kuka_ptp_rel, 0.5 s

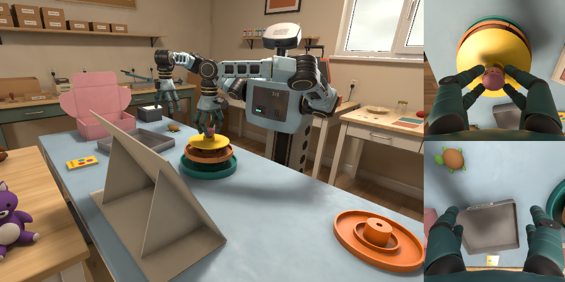R joints 138 53 -126 91 -63 95 120, 482 -311 171, 0 0 -100, 0 100 0, 112, tips 19 -66 131, 19 66 131, -19 66 131, -19 -66 131. L joints 122 6 -112 68 -54 88 53, 506 5 148, 0 0 -100, 100 -4 0, 30, tips 19 23 131, 19 -23 131, -19 -23 131, -19 23 131. Torso joints 539. Base. Camera 1081 628 438, -64 -67 -37, -73 68 2

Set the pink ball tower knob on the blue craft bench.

R: PTP_REL {A1 0.05, A2 -0.04, A3 0.03, A4 -0.07, A5 0.04, A6 0.09, A7 -0.02}
L: PTP_REL {A1 -3.50, A2 1.13, A3 5.56, A4 -0.02, A5 -5.35, A6 3.05, A7 -51.09}
L: GRIP(19.7)
L: SET_thumb({thumb_x -1.0, thumb_y -5.0, thumb_z 0.0})
L: SET_index({index_x 0.0, index_y 5.7, index_z -0.1})
L: SET_middle({middle_x 0.0, middle_y 5.1, middle_z 0.0})
L: SET_ring({ring_x 0.0, ring_y -5.4, ring_z 0.1})
